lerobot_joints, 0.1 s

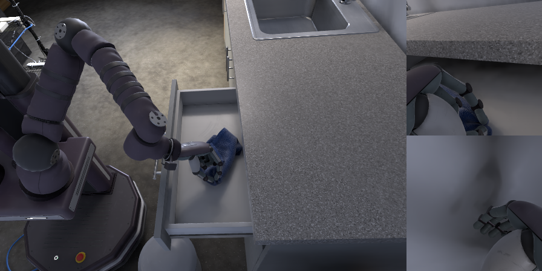R joints 3 -41 22 130 42 33 56, 375 -56 1157, 29 95 -9, 86 -30 -41, 114, tips 15 -24 137, 21 109 141, 4 109 141, -13 110 136, -28 111 118. L joints -9 -44 -63 123 68 -56 -52, 112 717 818, 32 39 -86, 61 -78 -13, 0, tips 14 -34 139, 23 -47 138, 7 -38 66, -9 -36 58, -23 -35 52. Torso joints 343. Camera 465 734 1489, -61 -6 -79, 0 100 -7
{"right_j1.pos": 3.2, "right_j2.pos": -41.0, "right_j3.pos": 22.0, "right_j4.pos": 130.2, "right_j5.pos": 41.9, "right_j6.pos": 32.7, "right_j7.pos": 56.1, "right_grip.pos": 100, "right_thumb_x.pos": 15.1, "right_thumb_y.pos": -24.4, "right_thumb_z.pos": 137.4, "right_index_x.pos": 21.1, "right_index_y.pos": 109.2, "right_index_z.pos": 140.6, "right_middle_x.pos": 3.9, "right_middle_y.pos": 109.5, "right_middle_z.pos": 140.5, "right_ring_x.pos": -12.6, "right_ring_y.pos": 110.0, "right_ring_z.pos": 135.9, "right_little_x.pos": -28.1, "right_little_y.pos": 111.1, "right_little_z.pos": 118.2, "left_j1.pos": -8.8, "left_j2.pos": -44.2, "left_j3.pos": -63.3, "left_j4.pos": 123.0, "left_j5.pos": 67.8, "left_j6.pos": -55.7, "left_j7.pos": -52.2, "left_grip.pos": 0, "left_thumb_x.pos": 13.9, "left_thumb_y.pos": -33.5, "left_thumb_z.pos": 138.6, "left_index_x.pos": 23.0, "left_index_y.pos": -46.8, "left_index_z.pos": 137.9, "left_middle_x.pos": 6.7, "left_middle_y.pos": -37.6, "left_middle_z.pos": 65.8, "left_ring_x.pos": -9.0, "left_ring_y.pos": -36.1, "left_ring_z.pos": 57.9, "left_little_x.pos": -23.2, "left_little_y.pos": -35.3, "left_little_z.pos": 51.8, "t1.pos": 343.0}

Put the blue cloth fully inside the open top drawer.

{"right_j1.pos": 3.1, "right_j2.pos": -41.0, "right_j3.pos": 22.0, "right_j4.pos": 130.2, "right_j5.pos": 42.0, "right_j6.pos": 32.7, "right_j7.pos": 56.1, "right_grip.pos": 100, "right_thumb_x.pos": 15.1, "right_thumb_y.pos": -24.4, "right_thumb_z.pos": 137.4, "right_index_x.pos": 21.1, "right_index_y.pos": 109.2, "right_index_z.pos": 140.6, "right_middle_x.pos": 3.9, "right_middle_y.pos": 109.5, "right_middle_z.pos": 140.5, "right_ring_x.pos": -12.6, "right_ring_y.pos": 110.0, "right_ring_z.pos": 135.9, "right_little_x.pos": -28.1, "right_little_y.pos": 111.1, "right_little_z.pos": 118.2, "left_j1.pos": -13.0, "left_j2.pos": -42.4, "left_j3.pos": -66.9, "left_j4.pos": 123.2, "left_j5.pos": 65.6, "left_j6.pos": -56.2, "left_j7.pos": -48.5, "left_grip.pos": 0, "left_thumb_x.pos": 18.1, "left_thumb_y.pos": -54.5, "left_thumb_z.pos": 130.7, "left_index_x.pos": 19.1, "left_index_y.pos": -30.5, "left_index_z.pos": 129.4, "left_middle_x.pos": 6.7, "left_middle_y.pos": -37.7, "left_middle_z.pos": 65.8, "left_ring_x.pos": -9.0, "left_ring_y.pos": -35.6, "left_ring_z.pos": 57.8, "left_little_x.pos": -23.2, "left_little_y.pos": -35.1, "left_little_z.pos": 51.5, "t1.pos": 343.0}
